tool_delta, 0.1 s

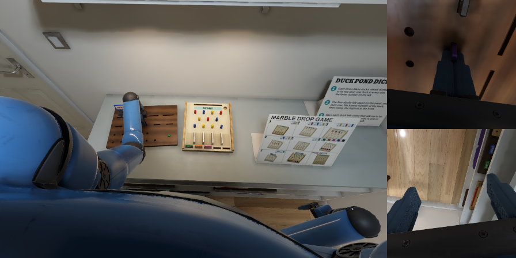R 479 749 -3, 0 100 0, -31 0 95, 94. L -313 834 523, 0 100 0, -5 0 100, 5. Base. Camera 876, 0 87 50, 100 0 0

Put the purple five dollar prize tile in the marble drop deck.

L500500498500500500495 B500500500
